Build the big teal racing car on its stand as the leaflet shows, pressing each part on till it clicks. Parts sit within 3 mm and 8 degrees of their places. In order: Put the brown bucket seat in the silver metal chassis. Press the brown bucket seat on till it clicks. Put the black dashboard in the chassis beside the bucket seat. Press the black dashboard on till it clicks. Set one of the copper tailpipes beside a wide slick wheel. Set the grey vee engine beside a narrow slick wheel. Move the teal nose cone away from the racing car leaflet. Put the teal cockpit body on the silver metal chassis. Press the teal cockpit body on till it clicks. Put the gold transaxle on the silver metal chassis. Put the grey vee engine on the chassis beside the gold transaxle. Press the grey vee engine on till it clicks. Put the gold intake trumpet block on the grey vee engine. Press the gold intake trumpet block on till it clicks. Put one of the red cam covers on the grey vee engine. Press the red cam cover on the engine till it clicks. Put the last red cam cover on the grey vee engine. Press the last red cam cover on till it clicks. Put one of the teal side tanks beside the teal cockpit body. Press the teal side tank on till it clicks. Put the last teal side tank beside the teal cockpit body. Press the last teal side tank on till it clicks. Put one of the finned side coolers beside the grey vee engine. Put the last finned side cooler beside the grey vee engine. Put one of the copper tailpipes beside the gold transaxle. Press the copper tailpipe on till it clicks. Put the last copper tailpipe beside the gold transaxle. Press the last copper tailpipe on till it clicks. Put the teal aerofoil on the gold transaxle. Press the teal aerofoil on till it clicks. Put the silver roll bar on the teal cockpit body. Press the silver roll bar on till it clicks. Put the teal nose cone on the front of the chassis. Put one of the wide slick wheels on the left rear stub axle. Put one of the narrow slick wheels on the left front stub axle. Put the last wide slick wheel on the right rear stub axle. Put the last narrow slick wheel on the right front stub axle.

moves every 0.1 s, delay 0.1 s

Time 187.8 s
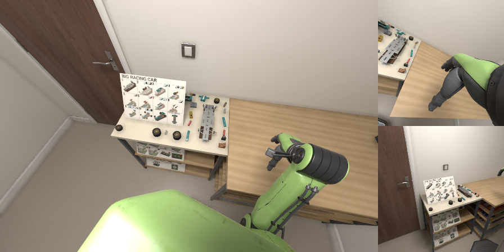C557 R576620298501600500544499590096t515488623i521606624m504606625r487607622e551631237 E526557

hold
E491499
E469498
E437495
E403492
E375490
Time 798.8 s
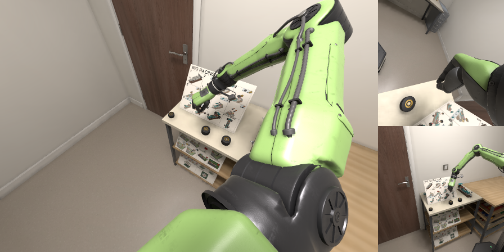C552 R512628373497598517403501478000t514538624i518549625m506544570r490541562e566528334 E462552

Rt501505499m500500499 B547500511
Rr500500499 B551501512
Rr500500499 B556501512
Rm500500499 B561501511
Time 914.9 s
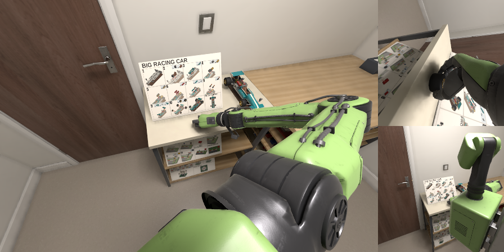C552 R518644368489571570401500484047t515516624i524577625m506578625r490540563e598566309 E462552

Rr500500497
hold
Rm500478493r500501497
R500499500
R500494500e500495500
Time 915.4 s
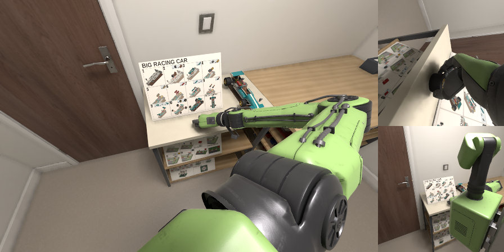C552 R518644368489571570401500484046t515516624i524577625m506577625r490541559e598566309 E462552

R500487500r500501498e500487500
R500479499e500479501
R500473499e499473503
R500470499t505544484r500501499e498471504
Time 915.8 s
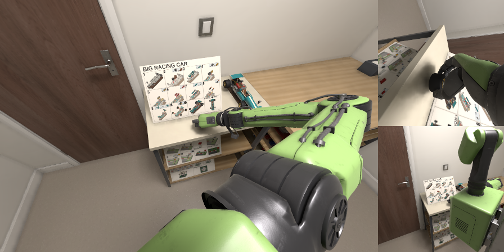C552 R518643369489571570401500484046t515516624i525577625m506577625r490542557e598565310 E462552

R501472499e499473503
R502474499e500476501
R502475498e500478500
R502477498e501480498
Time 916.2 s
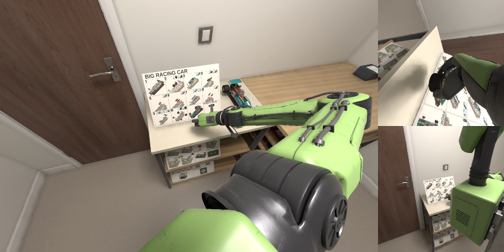C552 R518643369490571569401501484046t515516624i525577625m506577625r490543556e597565310 E462552

R502483498e502486495
hold
hold
R499500501
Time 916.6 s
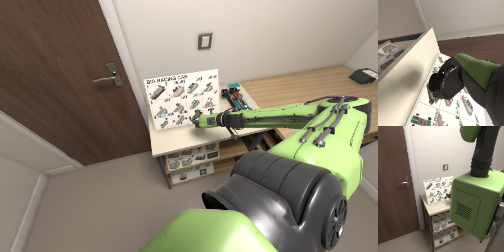C552 R518644368489571570401500484046t515516624i525577625m506577625r490543556e598567309 E462552

R499499501
hold
hold
B500500504
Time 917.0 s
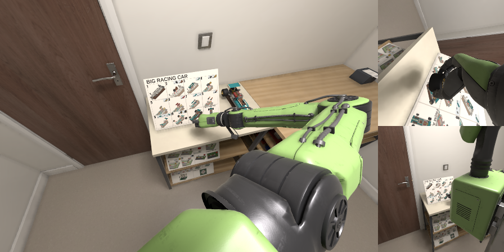C552 R518644368489571570401500484046t515516624i525577625m506577625r490543556e598566309 E462552

B500500511
B500500521
B500500531
R499499500 B500500539
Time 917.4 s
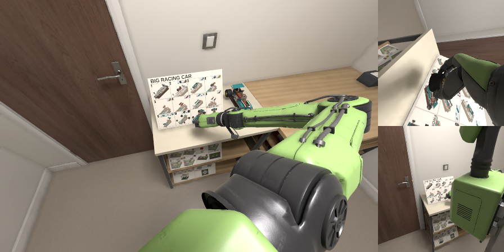C552 R518644368489571570401500484046t515516624i525577625m506577625r490543556e598566309 E462552

B500500546
B500500554
R499499499 B500500561
B500500567
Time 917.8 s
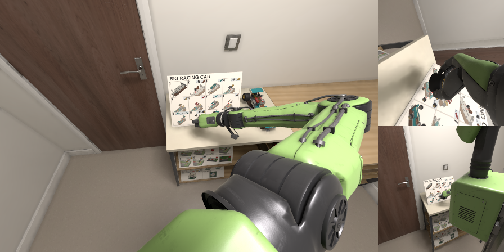C552 R518644368489571570401500484046t515516624i525577625m506577625r490543556e598566309 E462552

B500500571
B500500576
B500500581
B500500583
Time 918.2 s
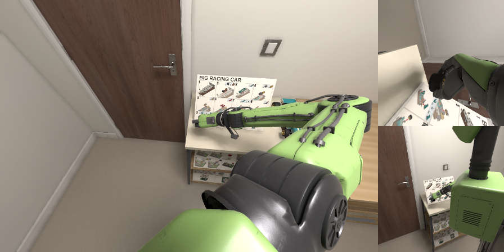C552 R518644368489571570401500484046t515516624i525577625m506577625r490543556e598566309 E462552

B500500586
B500500587
B500500587
B500500586
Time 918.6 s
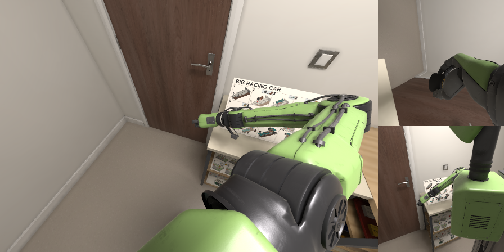C552 R518644368489571570401500484046t515516624i525577625m506577625r490543556e598566309 E462552

B500500584
B500500581
B500500578
B500500573
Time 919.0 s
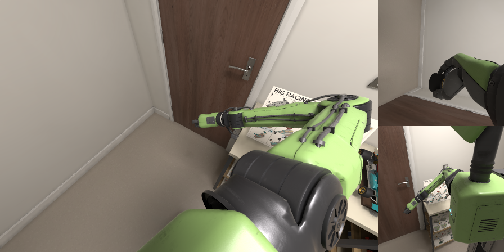C552 R518644368489571570401500484046t515516624i525577625m506577625r490543556e598566309 E462552

B500500568
B500500563
B500500556
B500500549
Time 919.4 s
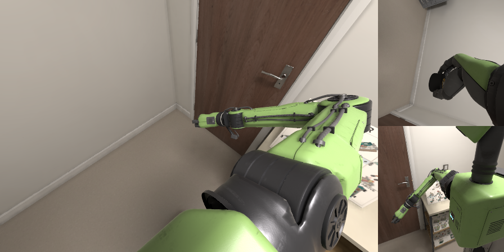C552 R518644368489571570401500484046t515516624i525577625m506577625r490543556e598566309 E462552

R500500500 B500500540
B500500532
B500500524
B500500515
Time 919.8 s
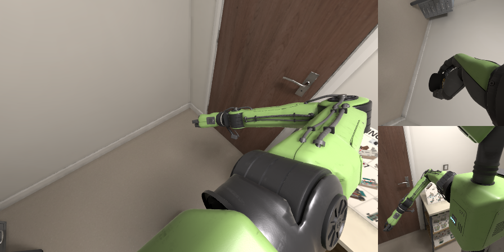C552 R518644368489571570401500484046t515516624i525577625m506577625r490543556e598566309 E462552

R501500500
B495500501
B486500499
B475500499
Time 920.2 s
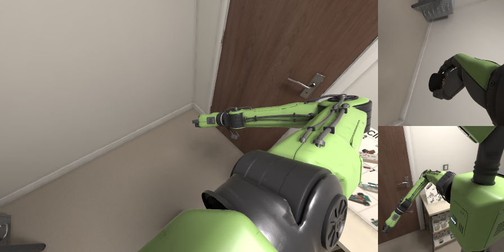C552 R518644368489571569401500484046t515516624i525577625m506577625r490543556e599566308 E462552

B465500499
B456500500
B448500500
B441500499
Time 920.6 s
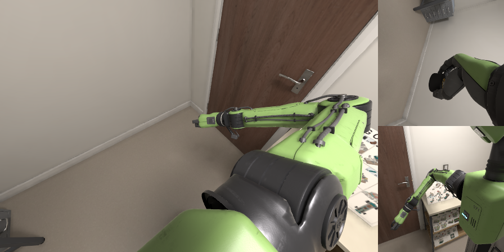C552 R518644368489571569401500484046t515516624i525577625m506577625r490543556e598566309 E462552

B436500499
Rt506544484i497477494 B432500499
B429500500
B428500500
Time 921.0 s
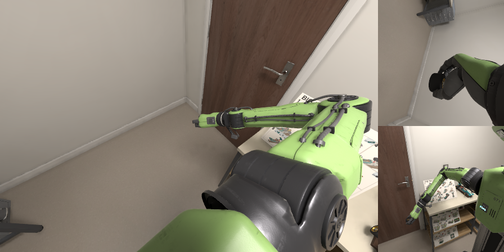C552 R518644368489571570401500484046t516516624i524577625m506577625r490543556e598566309 E462552

B429500500
B431500499
B435500499
B441500499
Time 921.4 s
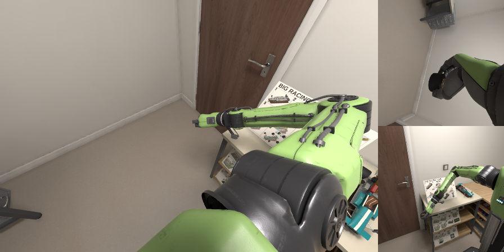C552 R518644369489571570401500484046t517516625i524577625m506577625r490543556e598566309 E462552

B448500500
B456500500
B465500500
B475500500
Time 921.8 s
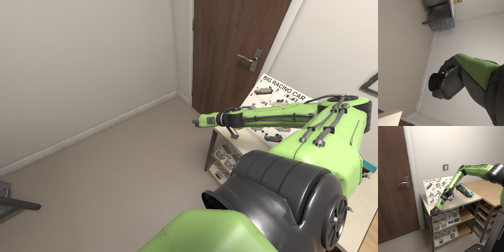C552 R518644369489571570401500484046t517516625i524577625m506577625r490543556e597566310 E462552

Rt503544484 B485500500
B495500498
B500500492
B501500482
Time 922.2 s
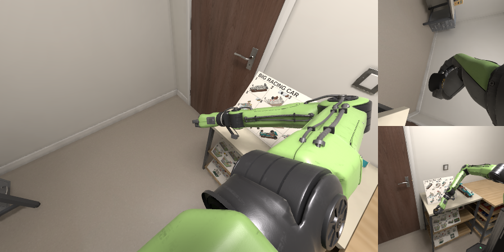C552 R518644368489571570401500484046t516516624i524577625m506577625r490543556e598566309 E462552

B500500469
B500500458
R502500499 B500500448
B500500440
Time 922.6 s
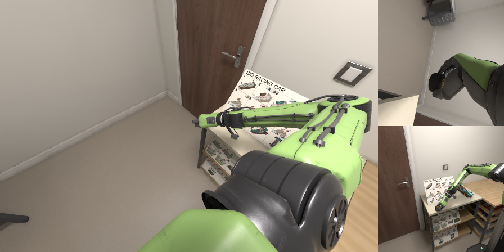C552 R518644369489571570401500484046t516516624i524577625m506577625r490543556e598566309 E462552

B500500433
B500500426
Rt502544484i497477495 B500500422
B500500418
